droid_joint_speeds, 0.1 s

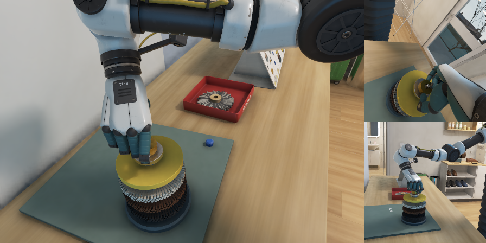R joints 52 28 43 54 -105 -98, 524 -400 951, 0 0 -100, 9 100 0, 20, tips 16 21 106, 17 70 107, 6 43 73, -10 40 65, -21 39 59. Torso joints 435. Base. Camera 513 -91 1250, -15 -77 -62, -97 24 -6

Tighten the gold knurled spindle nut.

[-0.62, 0.17, 0.99, 0.27, 0.46, 1.19, 0.95, 0.000, 0.000, 0.000, 0.000, 0.000, 0.000, 0.000, 0.001, -0.011, 0.000, 0.000, 0.000, 0.000, 0.000, 0.000, 0.000, 0.000, 0.000, 0.00]
